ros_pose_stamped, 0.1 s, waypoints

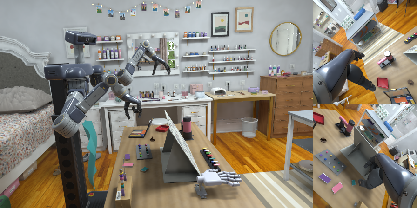R 404 -303 291, 0 0 -100, 94 34 0, 27, tips 15 18 124, 15 76 125, 7 44 74, -10 40 66, -21 39 60. L 569 168 486, 0 0 -100, -100 0 0, 96, tips 15 12 123, 21 -106 124, 4 -106 125, -13 -107 122, -28 -104 102. Base. Camera 546 -1411 595, -1 98 -21, 100 0 -5
right_pose: {position: {x: 0.4038, y: -0.3027, z: 0.2911}, orientation: {x: 0.575, y: 0.818, z: -0.002, w: 0.000}}
right_gripper: {position: 0.0265}
right_thumb: {thumb_x: 0.0147, thumb_y: 0.0182, thumb_z: 0.1242}
right_index: {index_x: 0.0151, index_y: 0.0756, index_z: 0.1253}
right_middle: {middle_x: 0.0066, middle_y: 0.0439, middle_z: 0.0745}
right_ring: {ring_x: -0.0099, ring_y: 0.0401, ring_z: 0.0658}
right_little: {little_x: -0.0215, little_y: 0.0389, little_z: 0.0598}
left_pose: {position: {x: 0.5688, y: 0.1680, z: 0.4860}, orientation: {x: -0.707, y: 0.707, z: 0.002, w: 0.000}}
left_gripper: {position: 0.0960}
left_thumb: {thumb_x: 0.0151, thumb_y: 0.0120, thumb_z: 0.1231}
left_index: {index_x: 0.0211, index_y: -0.1057, index_z: 0.1242}
left_middle: {middle_x: 0.0040, middle_y: -0.1062, middle_z: 0.1253}
left_ring: {ring_x: -0.0125, ring_y: -0.1069, ring_z: 0.1215}
left_little: {little_x: -0.0281, little_y: -0.1044, little_z: 0.1022}
base: {forward: 0.0000, left: 0.0000, turn_left: 0.000}

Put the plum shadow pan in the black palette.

right_pose: {position: {x: 0.3936, y: -0.2841, z: 0.2425}, orientation: {x: 0.574, y: 0.819, z: -0.003, w: 0.001}}
right_gripper: {position: 0.0262}
right_thumb: {thumb_x: 0.0148, thumb_y: 0.0180, thumb_z: 0.1242}
right_index: {index_x: 0.0151, index_y: 0.0751, index_z: 0.1253}
right_middle: {middle_x: 0.0066, middle_y: 0.0439, middle_z: 0.0741}
right_ring: {ring_x: -0.0099, ring_y: 0.0402, ring_z: 0.0658}
right_little: {little_x: -0.0211, little_y: 0.0393, little_z: 0.0595}
left_pose: {position: {x: 0.5683, y: 0.1669, z: 0.4863}, orientation: {x: -0.707, y: 0.707, z: 0.001, w: 0.000}}
base: {forward: 0.0002, left: 0.0005, turn_left: 0.000}
